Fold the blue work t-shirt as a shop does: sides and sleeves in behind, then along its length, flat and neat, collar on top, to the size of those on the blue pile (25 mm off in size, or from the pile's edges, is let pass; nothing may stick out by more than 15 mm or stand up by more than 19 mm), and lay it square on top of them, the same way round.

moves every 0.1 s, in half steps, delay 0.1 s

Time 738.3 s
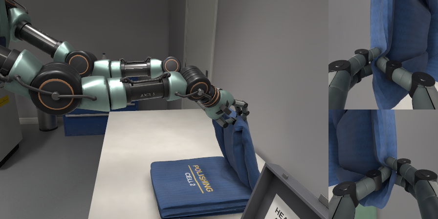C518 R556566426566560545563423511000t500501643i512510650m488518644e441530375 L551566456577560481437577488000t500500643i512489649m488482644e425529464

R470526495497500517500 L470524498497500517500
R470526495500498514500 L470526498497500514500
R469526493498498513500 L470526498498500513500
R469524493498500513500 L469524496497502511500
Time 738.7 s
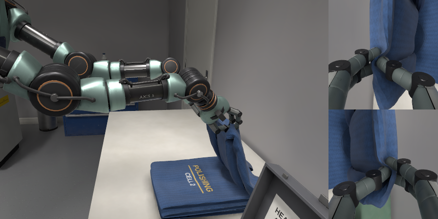C518 R551573425558569544572432513000t500501643i512510650m488518644e441530374 L545573456569569479428568487000t500500643i512489649m488482644e424530464

R468524495500500511500 L466524496497502511500
R468524495500498511500 L466524496497500511500
R466524493500498511500 L468524495497500511500
R465524492498500513500 L466524493497502511500
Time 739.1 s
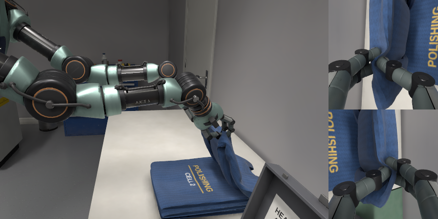C518 R544580424550574544578439514000t500501643i512510650m488518644e437535374 L538580454562574477422561486000t500500643i512489649m488482644e421534464

R466522493498500513500 L465522495497502511500
R469518493500498511500 L468520495498500510500
R479512495 L479512498498500507500
hold
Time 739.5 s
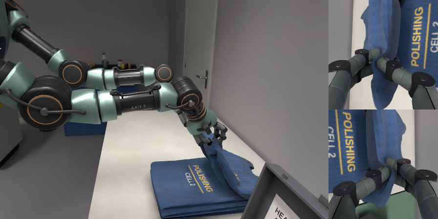C518 R538584423544578544582445515000t500502643i512510650m488518644e435538373 L532584453557578475418555485000t500500643i512489649m488482644e419538463

hold
hold
R496496498
hold
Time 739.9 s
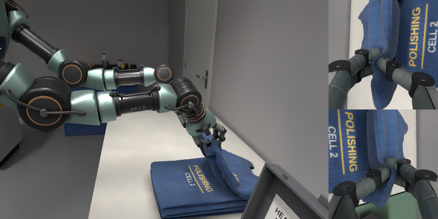C518 R538584423544578544582445515000t500502643i512510650m488518644e435538373 L532584453557578474418555485000t500500643i512489649m488482644e419537463

hold
hold
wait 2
R482512495 L479512498
R463526493501498501500 L462526495497502500500
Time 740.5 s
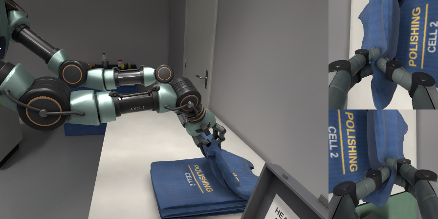C518 R538584423544578544582445515000t500502643i512510650m488518644e434539373 L532584453557578475418555485000t500500643i512489649m488482644e418539463

R456532491503498503500 L456532494
R459530492 L459530494497502500500
R461532493501498501500 L461532493496502501500
R463530493 L463530496
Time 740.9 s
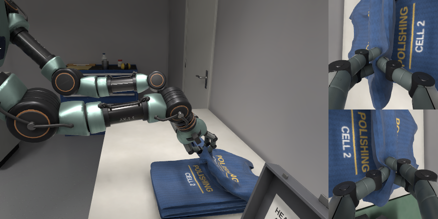C518 R530591421543578545583446515000t500502643i512510650m488518644e428545372 L524591452556578472417554485000t500500643i512489649m488482644e412545462

R466528493504498502500 L466528496499502501500
R466528493 L468528495497502500500
R465530492503498500500 L465528495497502500500
R466528493503498497500 L465530495497502497500
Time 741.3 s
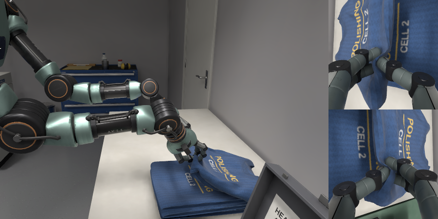C518 R522599420541577548583447515000t500502643i512510650m488518644e419552370 L517599451555577469417554485000t500500643i512489649m488482644e403552461

R469528493503498497500 L466528496499502496500
R469528493503498497500 L469528496499502496500
R470528495504498496500 L472528496499502496500
R472526493504498496500 L472526496497502494500
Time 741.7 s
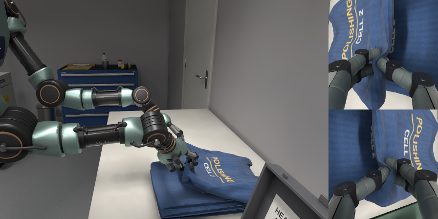C518 R516605419542576550582445515000t500502643i512510650m488518644e414555369 L511605450557576468418555485000t500500643i512489649m488482644e398555460

R472524493503498497500 L472524496497502494500
R473520495503498497500 L475522496499502496500
R476518495502498496500 L477518496499502496500
R476518495502498496500 L476518498499500496500
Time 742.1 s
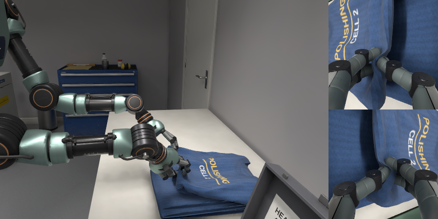C518 R511610418543573553580442514000t500502643i512510650m488518644e408559367 L505611449559573466420558486000t500500643i512489649m488482644e392558460

R477518496504500496500 L476516498499500496500
R479516495504500496500 L477516496499502496500
R479514495502498496500 L479514495499502496500
R479514495502498496500 L480514497499502496500
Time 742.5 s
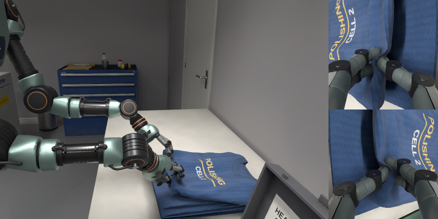C518 R506615417545571555579440514000t500502643i512510650m488518644e403561366 L501615448561571465422560486000t500500643i512489649m488482644e387561459

R479514495503498497500 L480512497499502496500
R482512495502498496500 L479512498499500496500
R485510495502500496500 L482510498500500494500
R483508497503500497500 L484508498
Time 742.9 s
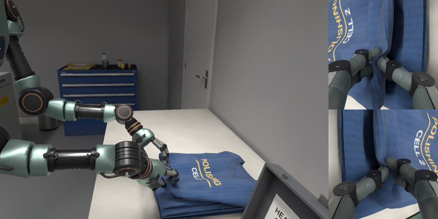C518 R503618416546569556576437514000t500502643i512510650m488518644e399562365 L497618447563569463424563486000t500500643i512489649m488482644e382562459

L490504498500502497500
hold
hold
L499498501
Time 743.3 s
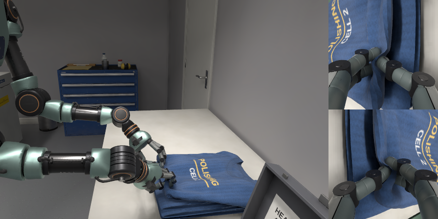C518 R501619416547567557576436513000t500502643i512510650m488518644e397563364 L495620447564567463425565487000t500500643i512489649m488482644e380563459

R496498498
R493498498 L492498500
R487500498 L487498498
R486500497 L486498497
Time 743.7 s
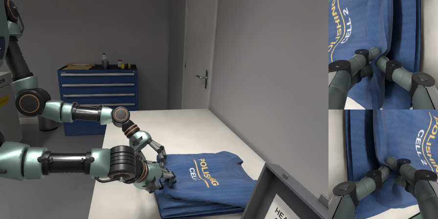C518 R501619416547567557576436513000t500502643i512510650m488518644e397563364 L495620447564567463425565487000t500500643i512489649m488482644e380563459

R486500497 L487498498
L492500500
R496498498
L497498500
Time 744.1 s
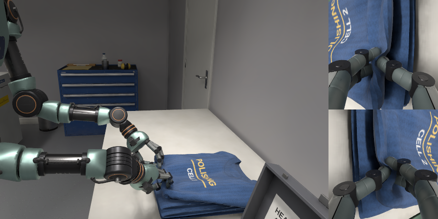C518 R498620416547567557576436513000t500502643i512510650m488518644e395564364 L493620446564567463425565487000t500500643i512489649m488482644e378564458

hold
Rt500522485i500468483 Lt500478485i500531484
Rt500510492i500480489m500493498 L497496500t500489492i500520489m500506498
R497496500t500486501i500502496m500503501 Lt500513500i500498496m500496501
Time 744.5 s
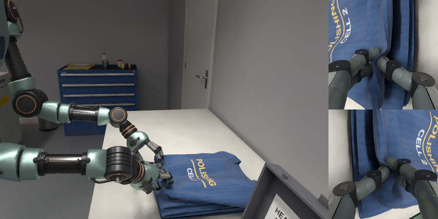C518 R498620416547567557576436513000t500502643i512510650m488518644e395564364 L493620446564567463425565487000t500500643i512489649m488482644e378564458

Rt500470502i500517497m500511502 L499496501t500527502i500483497m500489502
R499494499t500469502i500521497m500513502 L499494501t500529503i500479498m500488503
Rt500477501i500519499 Lt500524502i500481500
Rt500491501i500509500m500504501 L499496499t500510501i500492500m500496501
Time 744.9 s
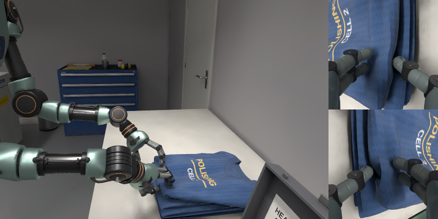C518 R498619415547567557576436513040t500471645i512527646m488529646e395564364 L493619447564567463425565487039t500528645i512472646m488471647e378564458

R499496501
R499494501t500501500 L499496499t500501500
hold
R496496498i500499500 L496496498
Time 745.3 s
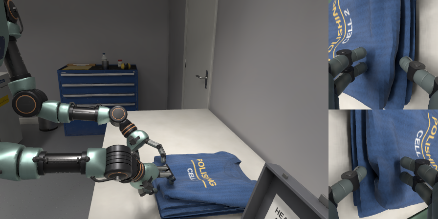C518 R498619416547567557576436513045t500469646i512531647m488530647e395564364 L493619447564567463425565487045t500532646i512470646m488470647e378564458

R487496498501498499500 L487496498t500499500
R479494495 L477494496497502500500
R473496495503498500500 L473494495
R475496496 L475496496
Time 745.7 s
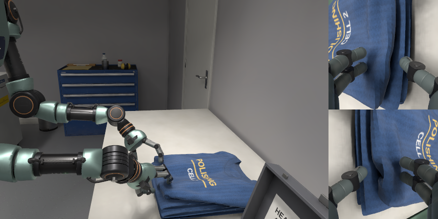C518 R496618415547567558575436514044t500469645i512530647m488530647e392564364 L490618446564567462425564487044t500531645i512470646m488470647e375564458

R476496495 L476498495499502499500
R476496495503498500500 L476498495497502500500
R475498496 L476498498497502500500
R475498496501498501500 L475496496
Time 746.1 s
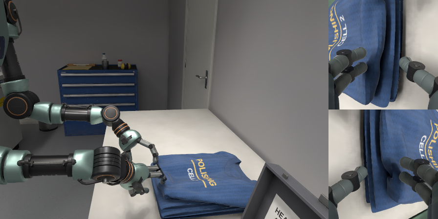C518 R491618414546566560575436513044t500469645i512530647m488530647e387565363 L485618445564566460425564486044t500531645i512470646m488470647e371565457

R475496496503498500500 L475496496497502500500
R476496495 L476496495
R486496497
R494498500
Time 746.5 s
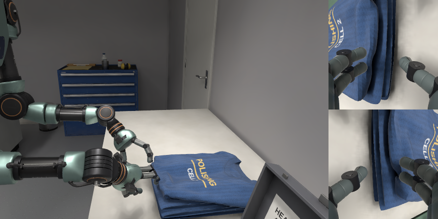C518 R486617413545565561575436513044t500469645i512530647m488530647e383566362 L480617444563565459425564486044t500531645i512470646m488470647e366566456

L500498500
hold
R501494499 L499494501
R507472493501506507500 L503474509496494504500
